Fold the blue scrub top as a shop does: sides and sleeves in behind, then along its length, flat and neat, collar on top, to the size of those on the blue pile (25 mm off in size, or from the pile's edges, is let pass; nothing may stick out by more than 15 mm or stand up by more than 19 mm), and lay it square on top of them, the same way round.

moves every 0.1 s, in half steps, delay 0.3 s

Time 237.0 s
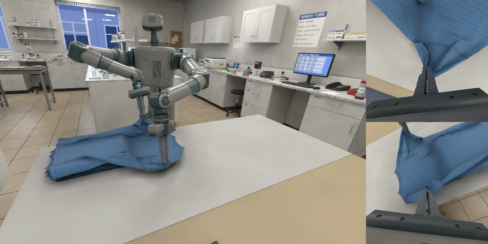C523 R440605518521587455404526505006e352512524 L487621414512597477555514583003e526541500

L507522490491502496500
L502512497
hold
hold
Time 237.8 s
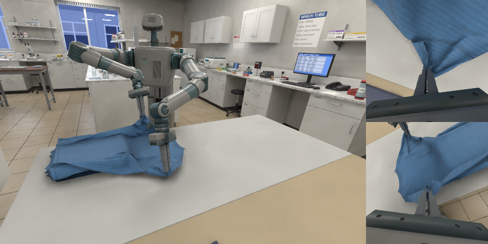C523 R440605518521587455404526505006e352512524 L489628410515594469556518581003e525545500

hold
hold
hold
hold
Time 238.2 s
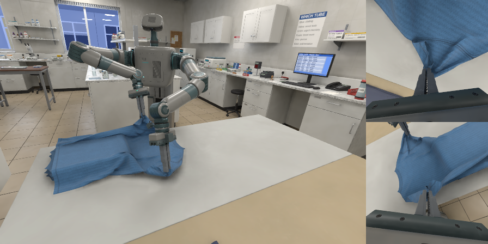C523 R440605518521587455404526505006e352512524 L489628410515594469556518581003e525545500

hold
L498488506502500501500
L496480509505500503500
L494470513507500504500
L492466516508500506500
L489464519511498505500
L491462520511498505500
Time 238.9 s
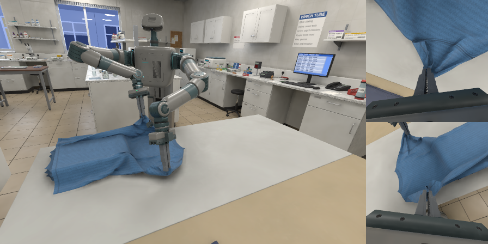C523 R440605517521587455404526505006e352512524 L489626411514594470556517581003e526543500

L489458524513500506500
L488456525513500506500
L485456529514500507500
L484456530514500507500
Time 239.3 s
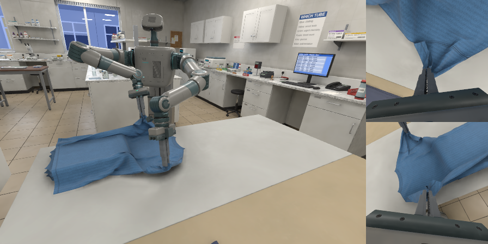C523 R440605518521587455404526505006e352512524 L487621413512596476555514583003e526540500

L482456534514500507500
L480458537516500508500
L479458541517500507500
L479456546519500508500
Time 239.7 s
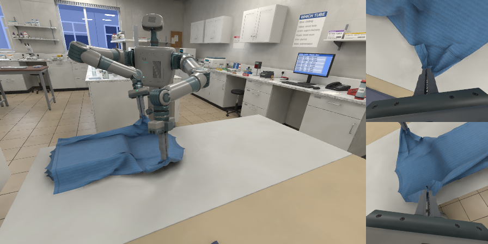C523 R440605518521587455404526505006e352512524 L485614417508598483554510583003e527537500

L476454549519500508500
L474454552520500509500
L473458557520500509500
L471462560520500509500
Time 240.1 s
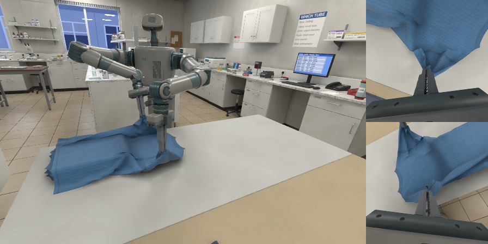C523 R440605518521587455404526505006e352512524 L482608424503600493554504584003e528534499

L470468562520500509500
L469474564519500511500
L468482565519500511500
L468490568519500511500
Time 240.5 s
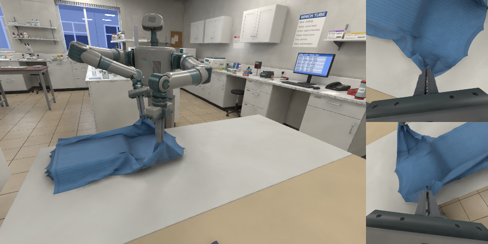C523 R440605518521587455404526505006e352512524 L478601432498600504554498584003e529532500

L467498570519500511500
L468502572517500511500
L464504575517500511500
L465506576517500511500
